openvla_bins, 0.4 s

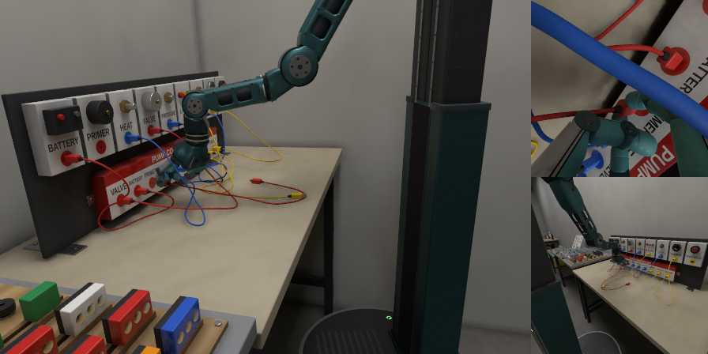R -268 17 1025, -64 64 42, -71 -70 -1, 23, tips 0 27 114, 14 8 151, -13 8 151. Base. Camera 372, -5 -95 -30

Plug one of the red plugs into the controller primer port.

119 128 131 128 128 128 13 128 128 128 128 128 128 128 128 128 128 128 128
